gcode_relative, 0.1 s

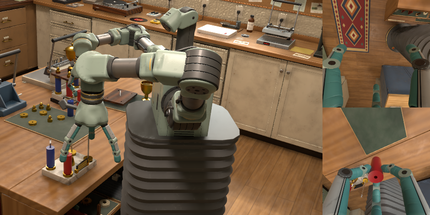R 387 -425 243, 1 0 -100, -100 -2 -1, 25, tips 0 -22 146, 18 11 146, -17 10 145. L 326 363 415, 0 0 -100, 0 -100 0, 142, tips 0 82 147, 71 -41 147, -71 -41 147. Base. Camera 314 1382 1019, -15 -90 -41, -99 12 9

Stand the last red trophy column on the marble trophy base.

T1 G91 G1 X-4.9 Y26.8 Z2.0 A0.0 B0.0 C0.0 S10.3
